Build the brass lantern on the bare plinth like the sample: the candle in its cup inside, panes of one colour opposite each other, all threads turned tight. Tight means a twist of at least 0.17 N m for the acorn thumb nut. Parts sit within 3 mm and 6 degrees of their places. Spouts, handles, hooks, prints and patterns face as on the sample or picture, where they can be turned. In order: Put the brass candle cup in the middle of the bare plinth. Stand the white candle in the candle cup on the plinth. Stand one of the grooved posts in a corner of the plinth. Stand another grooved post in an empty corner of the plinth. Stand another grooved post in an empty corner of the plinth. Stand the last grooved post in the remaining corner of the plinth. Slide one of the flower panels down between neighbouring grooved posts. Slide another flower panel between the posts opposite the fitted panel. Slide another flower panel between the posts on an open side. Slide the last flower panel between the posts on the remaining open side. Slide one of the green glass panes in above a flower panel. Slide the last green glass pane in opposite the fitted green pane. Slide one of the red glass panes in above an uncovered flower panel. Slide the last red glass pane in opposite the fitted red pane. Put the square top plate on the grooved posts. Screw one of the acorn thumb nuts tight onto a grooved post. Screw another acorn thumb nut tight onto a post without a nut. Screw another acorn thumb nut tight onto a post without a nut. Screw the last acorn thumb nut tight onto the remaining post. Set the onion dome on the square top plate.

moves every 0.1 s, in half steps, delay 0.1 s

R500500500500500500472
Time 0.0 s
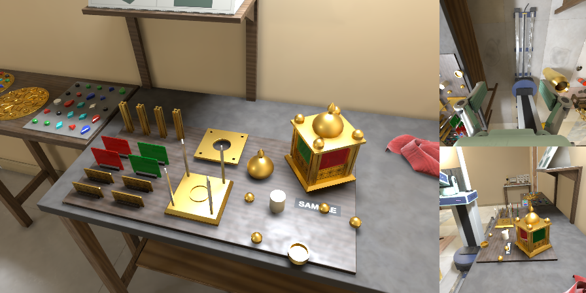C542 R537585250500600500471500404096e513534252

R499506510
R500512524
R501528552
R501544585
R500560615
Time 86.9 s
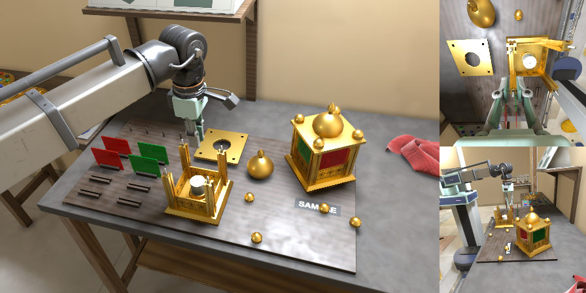C542 R478616392500600501472501404017e461561374

R385530528
R376578532
R376596532
R380598530
R391592527
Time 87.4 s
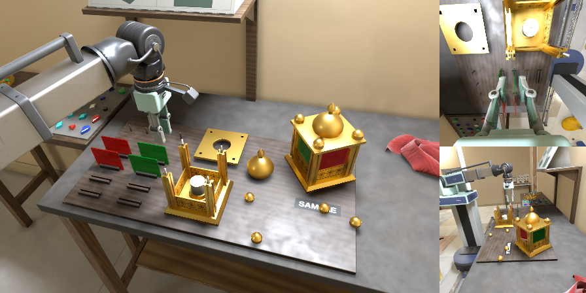C542 R453622399501600500472500404024e436568379

R420576520
R450558513
R477534506
hold
hold
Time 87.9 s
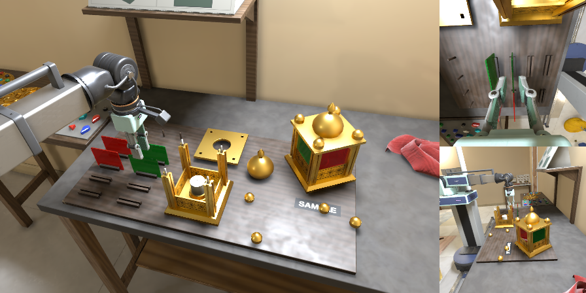C542 R439635402500600500472500404024e426578380

hold
hold
R500516500
R500530500
R500540502
R500540502
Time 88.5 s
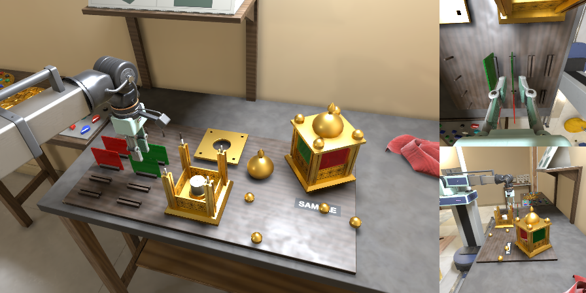C542 R439638402500600500472500404024e426581380

R500528500
hold
hold
R500500500500500500476
hold
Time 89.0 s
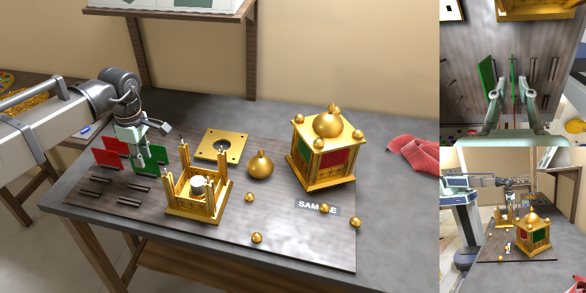C542 R439643402500600500472500404024e426584380

hold
hold
hold
hold
R500484500
R500462500
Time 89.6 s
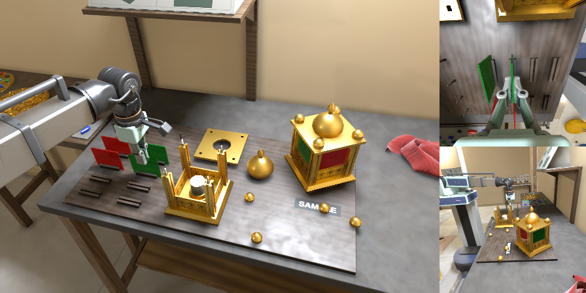C542 R439643402500600500472500404002e426584381

R502424498500496500500
R506392497500490500500
R513372493500470500500
R523368488500446500500
R538370480498424500500
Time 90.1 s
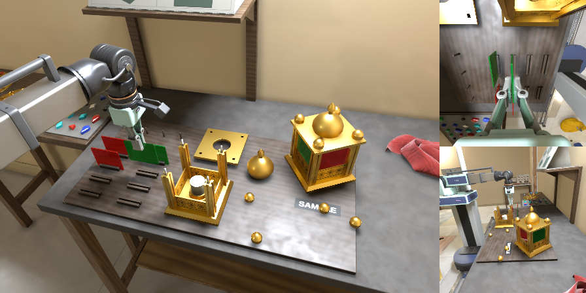C542 R440627402500600501477501403002e427571380

R557374470498410500500
R581390458498404500500
R602412446500402500500
R619442438500400500500
R630466433500400500500
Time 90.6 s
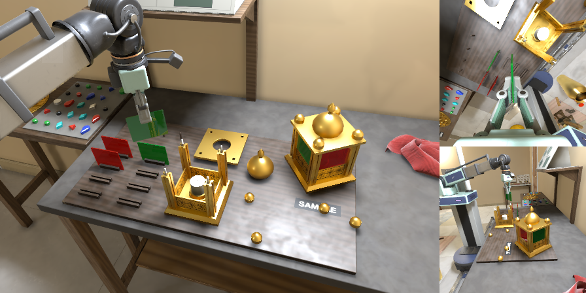C542 R455600394500600500545501411002e443547373

R632484431498402500500
R632492433498404498500
R621500438498418498500
R604512444500434498500
R574526461500458500500
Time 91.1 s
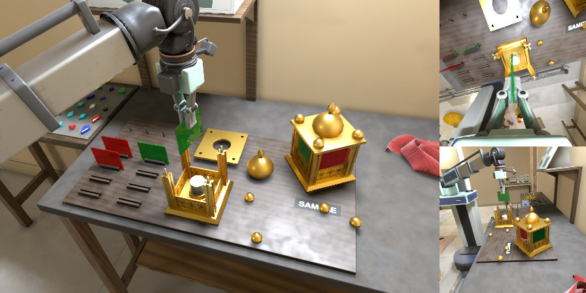C542 R480597381500600500589500454002e462545364

R545534476500478500500
R519528490
hold
hold
hold
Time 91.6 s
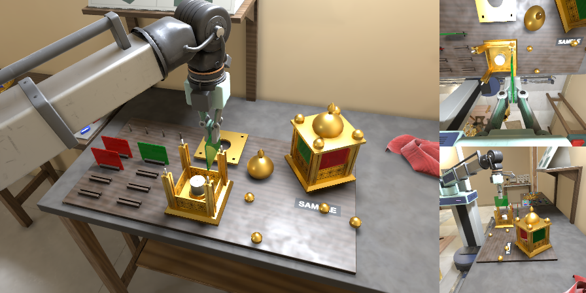C542 R490603375500600500596500471002e471550360

hold
R500514500500498500500
R500530500
R500542500
R500544500
R500544500
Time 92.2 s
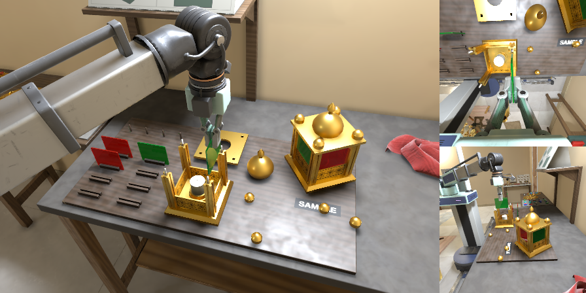C542 R490607375500600500596500472002e471553360

R500552500
R500572500
R500586500
R500580500
R500560500
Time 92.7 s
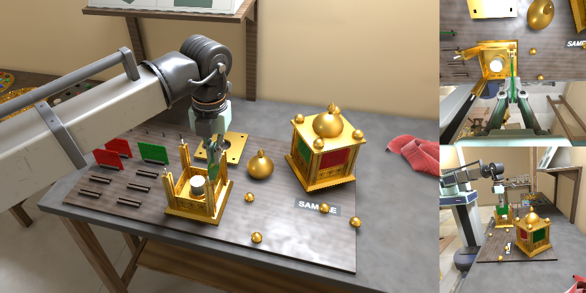C542 R490621375500600500596500472002e471567359

R500534500
hold
hold
hold
R500502500500500500510
R500502500500500500509
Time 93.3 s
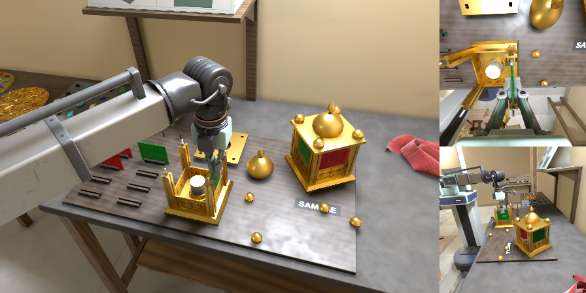C542 R490627375500600500596500472002e471571359

hold
R500500500
hold
hold
R500484500
R500464500
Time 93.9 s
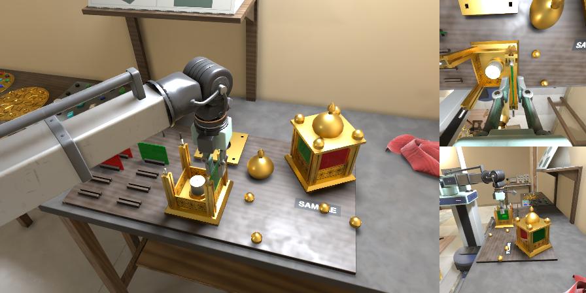C542 R490628375500600500596500472015e471571359

R498426500
R494400503500504500509
R478396518500518500500
R458418536500538500500
R434458556500560500500
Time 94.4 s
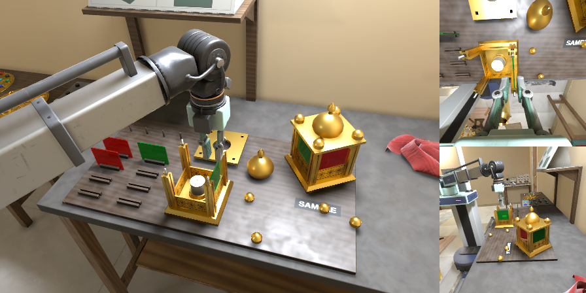C542 R489613376500600500595500469018e470558360

R417492568500578500500
R408520575500588500500
R405536579500594500500
R405546579500596500500
R405550579500596500500
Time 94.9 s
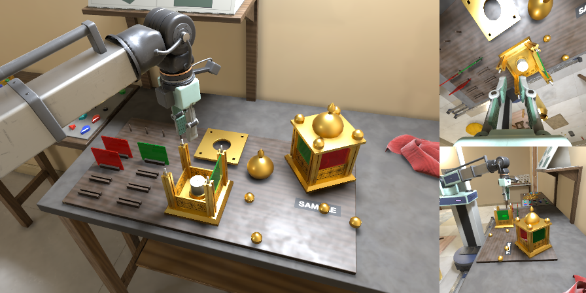C542 R471611392500600500560500420024e452558375

R405548579502596500500
R406548577502596500500
R412546571502590502500
R423546562502580502500
R436558552502562502500
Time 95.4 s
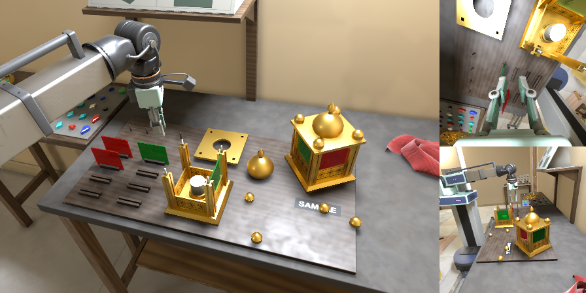C542 R451621408500600500497500400024e436567388

R450568541500542500500
R467568527500524500500
R485558512
R496536504
hold
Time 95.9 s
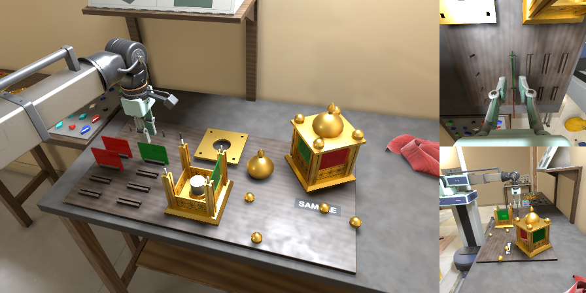C542 R443634414500600500472500404024e430578393

hold
hold
hold
R502514500
R502528498
R502540498
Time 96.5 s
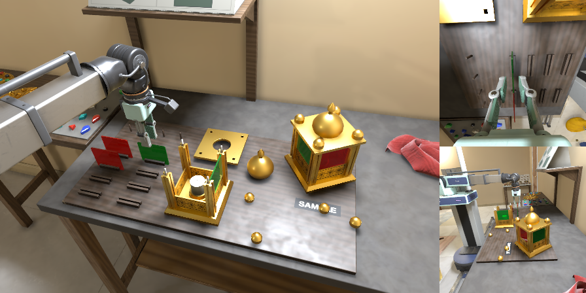C542 R443637415500600500472500404024e430580393

R500540498
R500528500
hold
hold
R500500500500500500476
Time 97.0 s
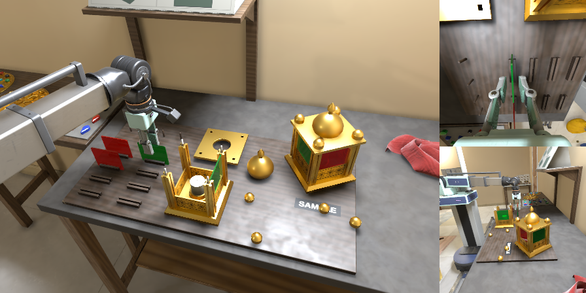C542 R443643414500600500472500404024e430584393

hold
hold
hold
hold
hold
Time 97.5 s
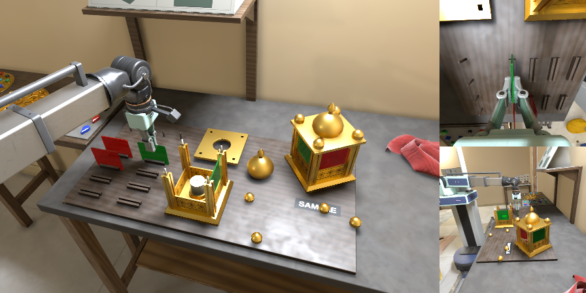C542 R443643414500600500472500404002e430584393

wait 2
R500486500
R500468498
R502442496500492500500
R505426490500484500500
R512420485500466500500
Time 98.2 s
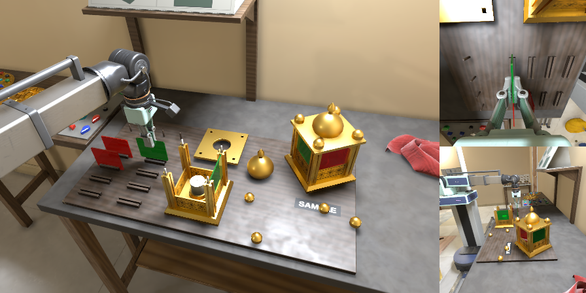C542 R443635414500600500475500403002e431577392

R516424478500448500500
R526428466500428500500
R533430457500416500500
R540434446500410500500
R545436438500406500500
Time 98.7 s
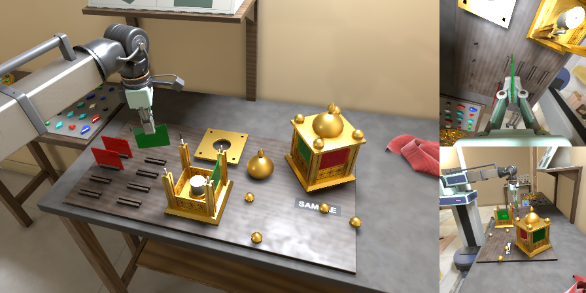C542 R449619407500600500525500403002e435564385

R547442434498406500500
R549444433498406500500
R549448433498406500500
R549448433500406500500
R545454436500416500500
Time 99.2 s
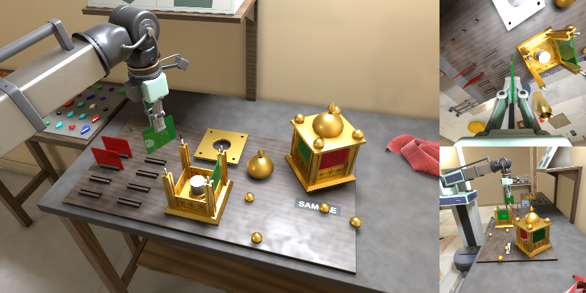C542 R458609394500600500576500435002e442556376

R540460444500430500500
R533476453500454498500
R526490464500472498500
R516498478
hold
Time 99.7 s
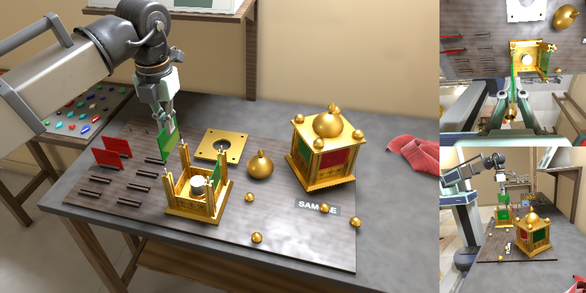C542 R466602383500600500596500471002e449550364

hold
hold
R500516500
R500530500
R500542500
R500544500
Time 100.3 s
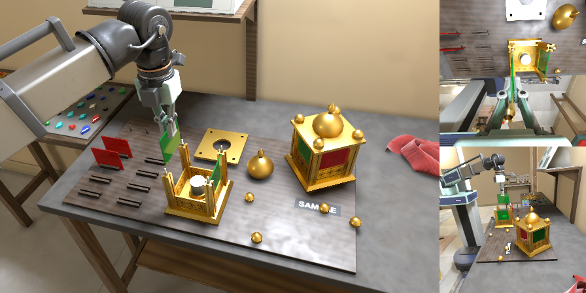C542 R466605382500600500596500472002e449553364

R500546500
R500552500
R500570500
R500586500
R500580500
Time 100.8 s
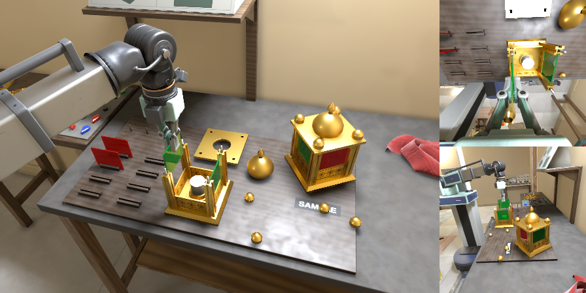C542 R466617383500600500596500472002e449564364

R500562500
R500534500
hold
R500504500
hold
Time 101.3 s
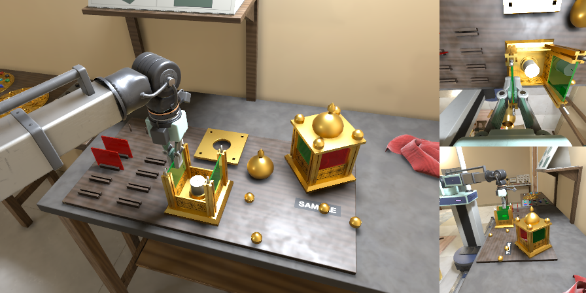C542 R466627383500600500596500472002e449571364

hold
R500502500500500500510
R500502500500500500509
hold
hold
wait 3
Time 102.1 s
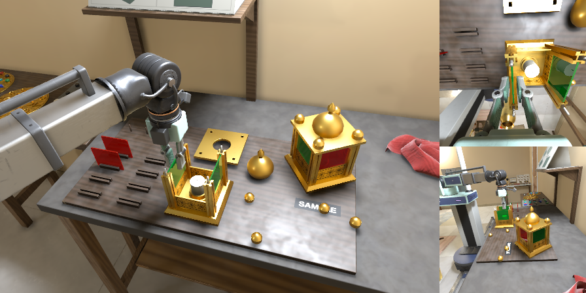C542 R466628383500600500596500472015e449571364

hold
R500484500
R500466500
R500436500
R494420501500498500509
R475432511500488500500
R449462523500474500500
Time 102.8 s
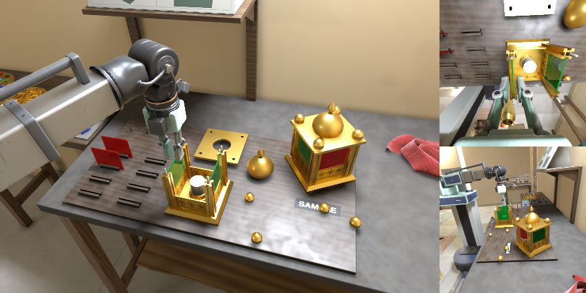C542 R466619383500600500596500472015e449564364

R428498537500452500500
R415520544500434500500
R405534549500418500500
R398540550500410500500
R394542551500406502500
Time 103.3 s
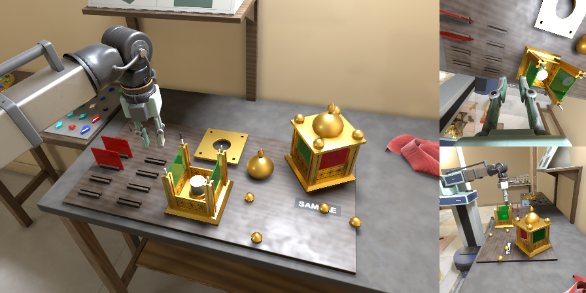C542 R450618391501600500599499514024e433564372

R394540551500406502500
R394540553500406500500
R394542551500406500500
R398538550500410500500
R407536545500418500500
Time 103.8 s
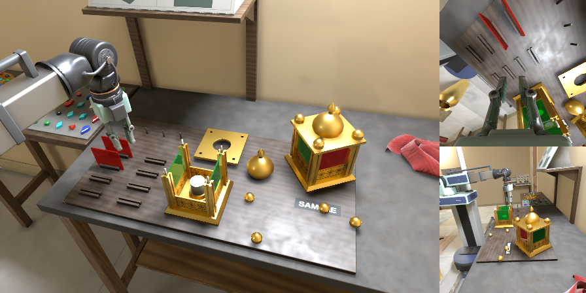C542 R427627402501600500568500574024e413571381

R415534542500434502500
R426532535500452502500
R447530525502472502500
R470528515
R487520507
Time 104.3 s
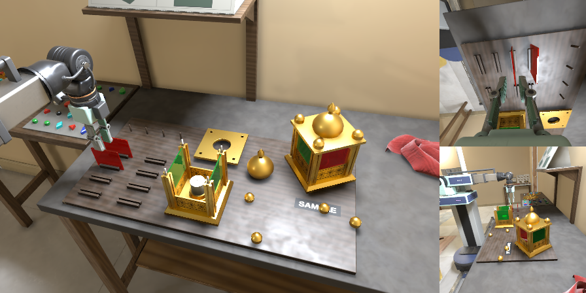C542 R411634410500600500533500594024e402577386

R496510504500500500500
hold
hold
hold
R502514500500496500500
